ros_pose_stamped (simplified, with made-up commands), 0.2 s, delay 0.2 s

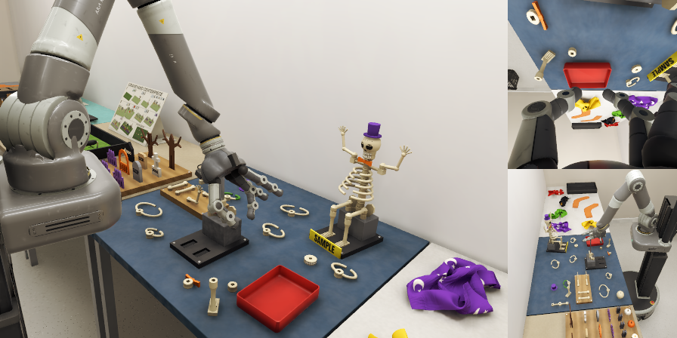R 453 -59 179, 17 -49 -85, 97 23 6, 36, tips 0 -31 176, 30 125 157, 0 29 178, -30 124 157. Base. Camera -13 -755 636, 54 76 -37, 82 -56 5
pose: {position: {x: 0.4531, y: -0.0589, z: 0.1789}, orientation: {x: 0.605, y: 0.748, z: -0.145, w: 0.230}}
gripper: {position: 0.0364}
thumb: {thumb_x: 0.0000, thumb_y: -0.0309, thumb_z: 0.1755}
index: {index_x: 0.0303, index_y: 0.1245, index_z: 0.1571}
middle: {middle_x: 0.0000, middle_y: 0.0288, middle_z: 0.1780}
ring: {ring_x: -0.0303, ring_y: 0.1243, ring_z: 0.1572}
base: {forward: 0.0000, left: 0.0000, turn_left: 0.000}

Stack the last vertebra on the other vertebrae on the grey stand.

pose: {position: {x: 0.4118, y: -0.0905, z: 0.1058}, orientation: {x: 0.627, y: 0.731, z: -0.155, w: 0.220}}
gripper: {position: 0.0366}
thumb: {thumb_x: 0.0000, thumb_y: -0.0310, thumb_z: 0.1755}
index: {index_x: 0.0303, index_y: 0.1244, index_z: 0.1572}
middle: {middle_x: 0.0000, middle_y: 0.0283, middle_z: 0.1779}
